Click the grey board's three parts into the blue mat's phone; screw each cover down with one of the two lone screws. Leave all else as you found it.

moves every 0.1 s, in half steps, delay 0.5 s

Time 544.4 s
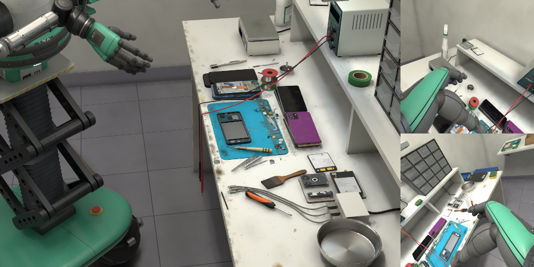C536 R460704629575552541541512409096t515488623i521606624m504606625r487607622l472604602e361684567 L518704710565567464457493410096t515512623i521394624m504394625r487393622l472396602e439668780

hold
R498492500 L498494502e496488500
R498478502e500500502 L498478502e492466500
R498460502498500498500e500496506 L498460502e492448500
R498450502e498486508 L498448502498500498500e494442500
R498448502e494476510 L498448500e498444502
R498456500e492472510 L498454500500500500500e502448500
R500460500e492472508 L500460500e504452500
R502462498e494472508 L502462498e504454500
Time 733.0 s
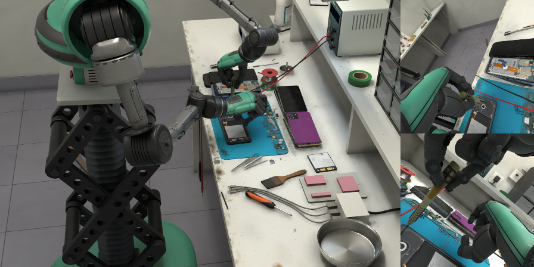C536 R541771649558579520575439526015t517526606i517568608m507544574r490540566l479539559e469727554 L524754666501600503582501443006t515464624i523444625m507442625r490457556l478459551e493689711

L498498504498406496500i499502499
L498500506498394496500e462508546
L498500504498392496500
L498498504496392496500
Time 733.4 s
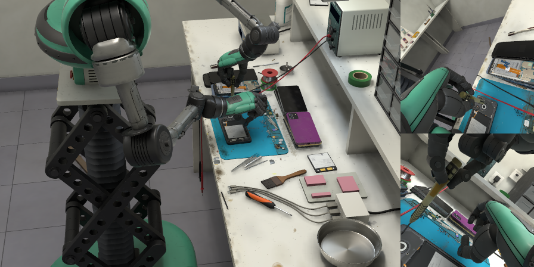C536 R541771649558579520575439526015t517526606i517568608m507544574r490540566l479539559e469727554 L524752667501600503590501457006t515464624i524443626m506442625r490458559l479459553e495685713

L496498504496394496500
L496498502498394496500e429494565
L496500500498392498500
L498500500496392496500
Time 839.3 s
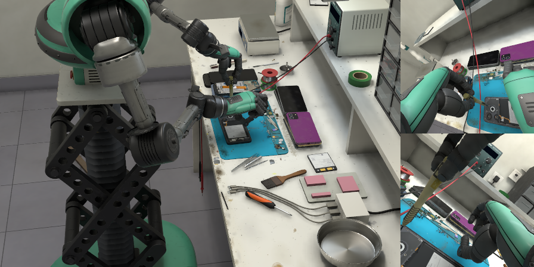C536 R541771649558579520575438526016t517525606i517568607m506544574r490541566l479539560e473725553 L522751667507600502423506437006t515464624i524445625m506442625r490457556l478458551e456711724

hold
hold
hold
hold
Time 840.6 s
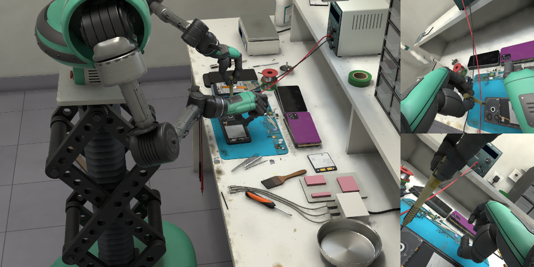C536 R541771649558579520575438526016t517525606i517568607m506544574r490541566l479539560e473725553 L522751667507600502423506437006t515464624i523445625m506442625r490457556l478458551e456711724

L500498502t501490497i499505498m500505498
L500494500t501489497i499506498m500506498
Lt501488496
L502498498
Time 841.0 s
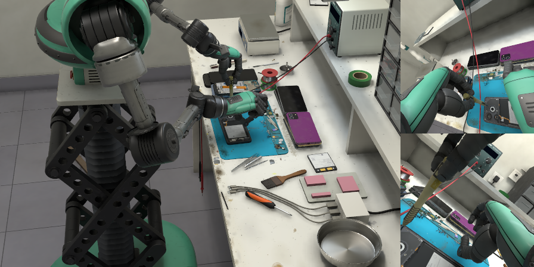C536 R541771649558579520575438526016t517525606i517568607m506544574r490541566l479539560e473725553 L522751667507600502423506437005t515464624i523445625m506442625r490457556l478458551e456711724

Lt501489496
Lt501491497
Li498505498m500505497
Lt501492497
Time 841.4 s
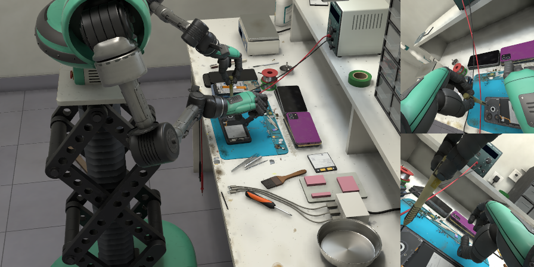C536 R541771649558579520575438526016t517525606i517568607m506544574r490541566l479539560e473725553 L522750667507600502423506437005t515463624i524445625m506442625r490457556l478458551e456711724

Lm500505498
Lt501490497i499505498
Lt501487496i499506498m499506498
Lt501488496
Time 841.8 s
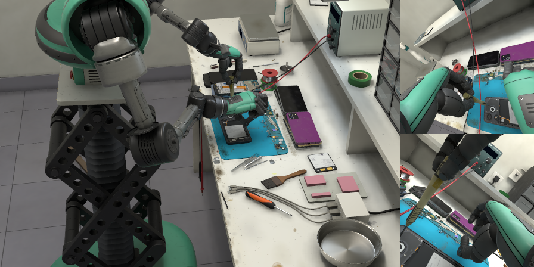C536 R541771649558579520575438526016t517525606i517568607m506544574r490541566l479539560e473725553 L522750667507600502423506437005t515463624i524445625m506442625r490457556l478458551e456711724

Li499505498
Lt501490497
Lt501491497m500505498
hold
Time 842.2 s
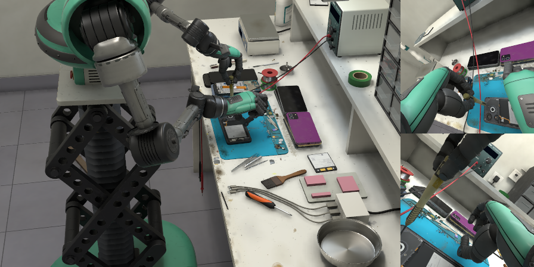C536 R541771649558579520575438526016t517525606i517568607m506544574r490541566l479539560e473725552 L522750667507600502423506437005t515464624i523445625m507442625r490457556l478458551e456711724

hold
hold
hold
hold
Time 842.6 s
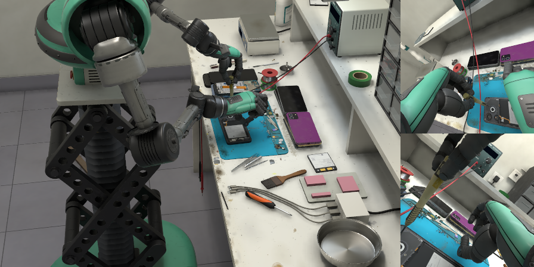C536 R541771649558579520575438526016t517525606i517568607m506544574r490541566l479539560e473725553 L522750667507600502423506437005t515463624i523445625m506443625r490457556l478458551e456711724

L500500504
L500500506
hold
hold
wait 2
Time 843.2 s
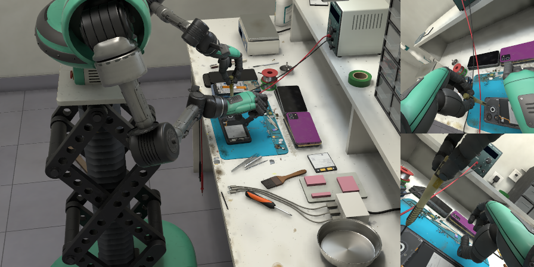C536 R541771649558579520575438526016t517525606i517568607m506544574r490541566l479539560e473725553 L522750667507600502423506437005t515464624i523445625m506443625r490457556l478458551e456711724

L500500500
hold
L500502500
hold
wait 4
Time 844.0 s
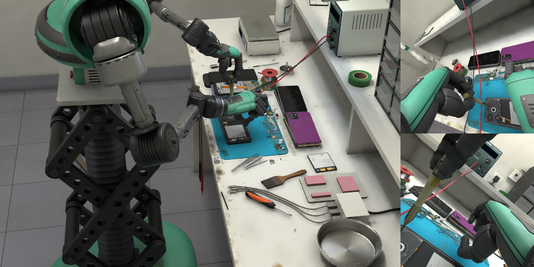C536 R541771649558579520575438526016t517525606i517568607m506544574r490541566l479539560e473725553 L522751667507600502423506437005t515464624i523445625m506443625r490457556l478458551e456710725

hold
L500498500
L500494500
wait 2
L498500500
hold
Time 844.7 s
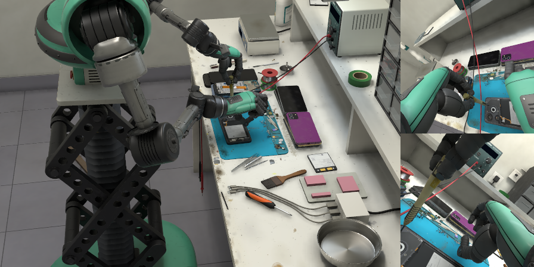C536 R541771649558579520575438526016t517525606i517568607m506544574r490541566l479539560e473725553 L522751667507600502423506437005t515464624i523445625m506443625r490457556l478458551e456710725

hold
hold
L500500500
L500502500
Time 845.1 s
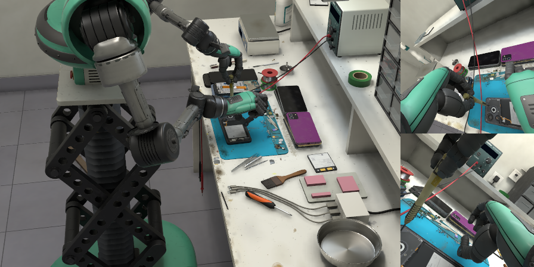C536 R541771649558579520575438526016t517525606i517568607m506544574r490541566l479539560e473725553 L522750667507600502423506437005t515464624i523445625m506443625r490457556l478458551e456710725

hold
L500502500
hold
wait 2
L500500500t500491497m500505497
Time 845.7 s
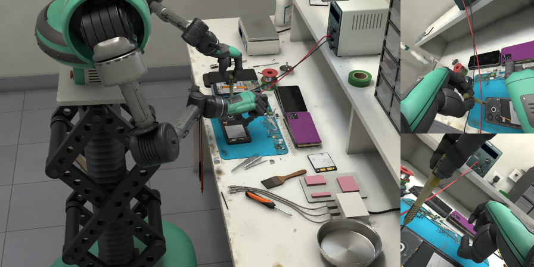C536 R541771649558579520575438526016t517525606i517568607m506544574r490541566l479539560e473725553 L522751667507600502423506437005t515464624i523445625m506443625r490457556l478458551e456710725

hold
hold
hold
L500500500500506500500t500489497m500506498
L500502500500524498500
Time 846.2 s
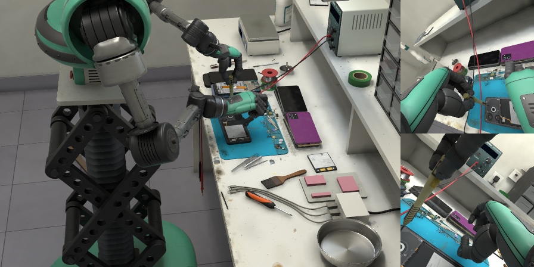C536 R541771649558579520575438526016t517525606i517568607m506544574r490541566l479539560e473725553 L522751667507600502423506437005t515464624i523445625m506443625r490457556l478458551e456711725

L500502500502548498500
L498502502504574500500t501488496i499506498m500506497
L498502502504590500500
L498502502504598500500t501489496i499505498
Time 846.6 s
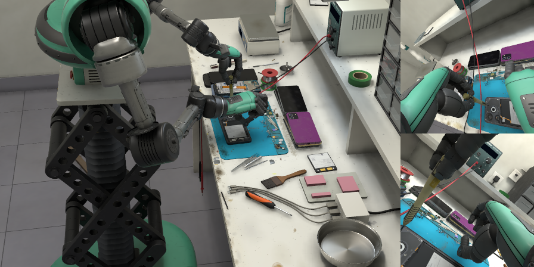C536 R541771649558579520575438526016t517525606i517568607m506544574r490541566l479539560e473725553 L522751667507600502423506437005t515464624i523445625m506443624r490457556l478458551e456710725

L500502500504600500500t501490497
L500502500502600502500t500491497
L500502502502600502500t500490497
L502502504500596502500t500489496
